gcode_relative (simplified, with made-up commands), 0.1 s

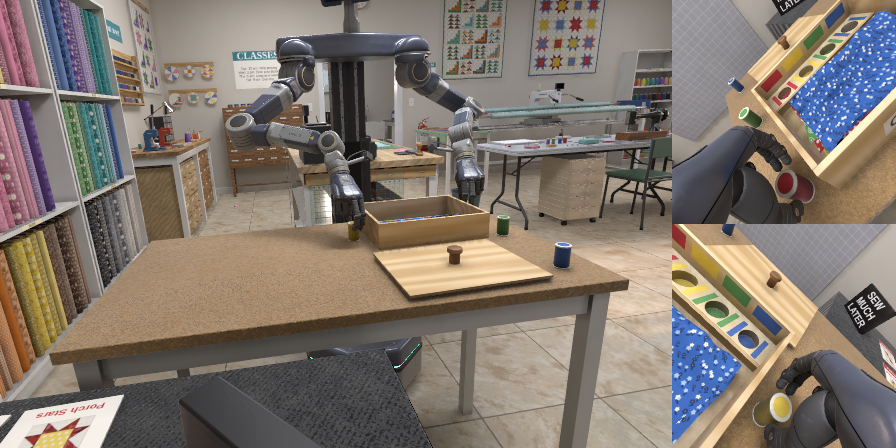R 503 -113 51, 0 0 -100, 98 17 0, 43, tips 15 17 124, 24 76 126, 6 76 125, -10 40 66, -21 39 60. L 382 276 51, 0 1 -100, -98 18 0, 43, tips 15 -18 125, 23 -76 125, 6 -76 125, -10 -40 67, -21 -39 60. Base. Camera 1547 -316 360, -95 14 -28, 16 99 -5

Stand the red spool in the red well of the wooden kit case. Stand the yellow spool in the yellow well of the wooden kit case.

T1 G91 G1 X0.0 Y0.0 Z0.0 A0.0 B0.0 C0.0 S36.7
T1 M100 (thumb) -0.2 5.2 0.0
T1 M100 (index) 0.0 -5.6 0.0
T1 M100 (middle) 0.0 -4.7 0.0
T2 G91 G1 X0.0 Y0.0 Z0.0 A0.0 B0.0 C0.0 S36.3
T2 M100 (thumb) -0.2 -6.2 0.0
T2 M100 (index) 0.0 4.7 0.0
T2 M100 (middle) 0.1 4.6 0.0
